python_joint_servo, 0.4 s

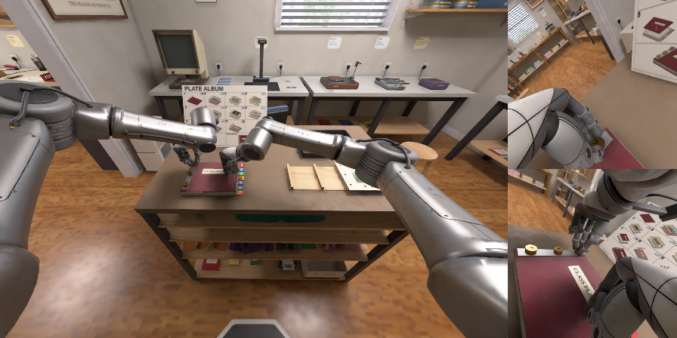R joints 74 31 -66 86 -118 50 -145, 636 110 43, 0 18 -98, 77 63 12, 0, tips 22 48 87, 18 53 135, 7 47 80, -11 44 72. L joints 92 50 -101 100 74 -93 144, 694 262 54, 0 -1 -100, -26 -96 1, 11, tips 16 -35 134, 26 -62 135, 7 -62 136, -11 -46 61. Torso joints 691. Base. Head 0 42. Camera 138 0 516, 74 0 -67, 0 -100 0
right.servo_j([1.283, 0.543, -1.148, 1.497, -2.059, 0.879, -2.527])
right.gripper.move(0.000)
right.move_thumb(0.022, 0.048, 0.087)
right.move_index(0.018, 0.053, 0.135)
right.move_middle(0.007, 0.047, 0.080)
right.move_ring(-0.011, 0.044, 0.072)
left.servo_j([1.600, 0.873, -1.760, 1.743, 1.289, -1.625, 2.519])
left.gripper.move(0.011)
left.move_thumb(0.016, -0.035, 0.134)
left.move_index(0.026, -0.062, 0.135)
left.move_middle(0.007, -0.062, 0.136)
left.move_ring(-0.011, -0.046, 0.061)
torso.move(0.691)
base.move(0.000, 0.000, 0.000)
head.move(0.001, 0.732)

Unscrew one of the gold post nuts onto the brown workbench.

right.servo_j([1.277, 0.536, -1.155, 1.485, -2.062, 0.876, -2.532])
right.move_index(0.016, 0.067, 0.138)
right.move_middle(0.006, 0.047, 0.080)
right.move_ring(-0.011, 0.043, 0.072)
left.servo_j([1.616, 0.749, -1.746, 1.505, 1.561, -1.771, 2.793])
left.gripper.move(0.010)
left.move_thumb(0.016, -0.034, 0.134)
left.move_index(0.027, -0.063, 0.135)
left.move_middle(0.007, -0.063, 0.136)
left.move_ring(-0.011, -0.046, 0.060)
head.move(0.003, 0.733)
